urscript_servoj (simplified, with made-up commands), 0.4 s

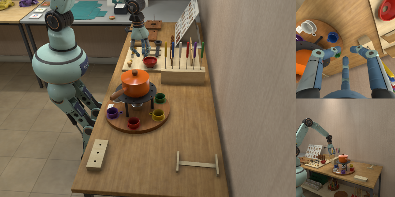R joints 18 20 105 1 44 -44, 467 -158 219, 9 -6 -99, 89 44 5, 27, tips 0 -22 147, 18 11 146, -19 10 146. Torso joints 298. Base. Camera 631 -1383 882, -9 78 -62, 100 9 -3
servoj([0.3116, 0.3496, 1.8271, 0.0088, 0.7609, -0.7715])
rq_move(206)
set_thumb([0.000, -0.022, 0.147])
set_index([0.018, 0.011, 0.146])
set_middle([-0.019, 0.010, 0.146])
set_torso([0.298])
set_base([0.000, 0.000, 0.0000])

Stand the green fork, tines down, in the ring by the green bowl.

servoj([0.2254, 0.3854, 1.6426, -0.0149, 0.9098, -0.3675])
set_index([0.019, 0.011, 0.147])
set_middle([-0.019, 0.011, 0.146])
set_base([0.000, 0.000, -0.0001])
